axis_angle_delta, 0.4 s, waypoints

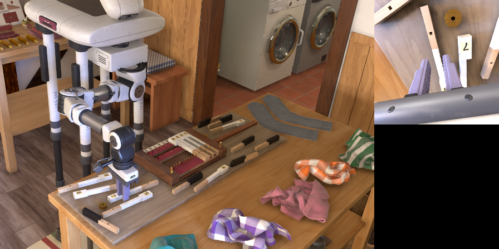R 681 -387 73, 0 0 -100, -100 8 0, 22. Base. Camera 1625 -1131 1043, -58 64 -50, 71 70 7

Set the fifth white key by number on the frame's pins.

position: 0.1 0.1 -4.2; rotation: -0.30 0.88 0.37 0.2
base: 0.0 0.0 0.0
